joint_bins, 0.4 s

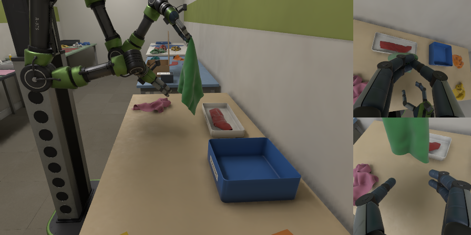R joints -8 -21 124 54 -79 56, 433 -50 216, 64 33 -70, 44 -90 -3, 69, tips 0 -44 145, 12 42 146, -12 42 147. L joints -12 12 133 42 -90 116, 550 32 446, 61 -22 -77, -1 -96 27, 0, tips 0 4 144, 12 -4 146, -12 -5 147. Torso joints 733. Base. Camera 442 -1074 524, 5 91 -40, 100 -5 0

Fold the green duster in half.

116 126 128 126 141 123 141 128 128 128 128 128 128 128 128 128 128 128 128 128 128 128 0 128 128 128 128 128 128 128 128 128 128 128 128 128
